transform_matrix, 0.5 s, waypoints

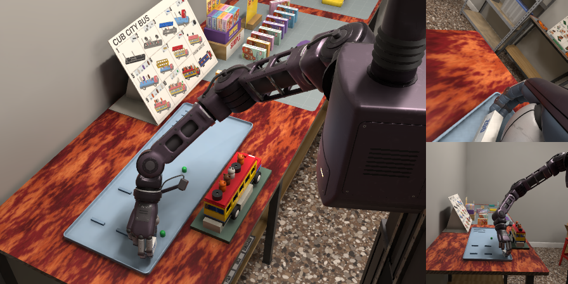R 462 -97 28, 1 0 -100, 8 100 0, 42, tips 12 10 105, 20 64 105, 6 64 105, -8 34 56, -18 32 50. Base. Camera 244 605 987, 7 -75 -66, -99 -10 0
matrix: -0.997 0.079 0.006 0.462 0.079 0.997 0.000 -0.097 -0.006 0.001 -1.000 0.028; gripper: 0.042; thumb: 0.012 0.010 0.105; index: 0.020 0.064 0.105; middle: 0.006 0.064 0.105; ring: -0.008 0.034 0.056; little: -0.018 0.032 0.050
base: 0.000 0.000 0.000

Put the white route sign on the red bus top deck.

matrix: -0.997 0.078 -0.001 0.462 0.078 0.997 -0.005 -0.097 0.001 -0.005 -1.000 0.044; gripper: 0.027; thumb: 0.013 0.019 0.104; index: 0.020 0.060 0.105; middle: 0.006 0.061 0.104; ring: -0.008 0.034 0.051; little: -0.017 0.032 0.046
